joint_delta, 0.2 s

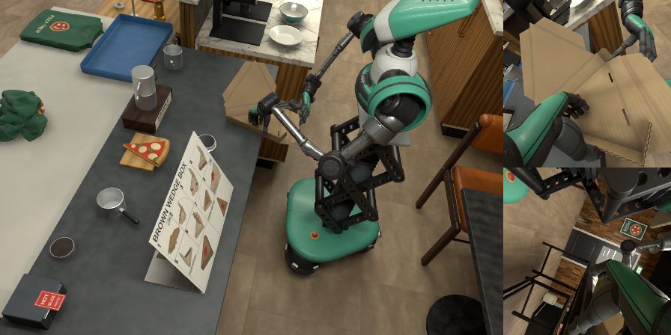R joints 20 70 -73 107 1 31 -44, 325 -129 823, 78 52 -34, -55 83 0, 96, tips 15 -12 123, 21 104 125, 3 106 125, -13 106 122, -28 104 102. L joints 31 18 -33 98 47 -88 -32, 449 49 903, -6 15 -99, -32 93 16, 71, tips 14 -2 124, 22 -90 125, 4 -87 125, -12 -85 122, -28 -87 109. Torso joints 329. Base. Camera 482 1262 2096, -1 -64 -77, -99 -11 10

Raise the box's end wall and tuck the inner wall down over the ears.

R608537455543417480660500t500501500i500502500m500500500r500499500l500500500 L504496484481482496504498t500496500i498500500m500500501r500500500l500500500 B500500500
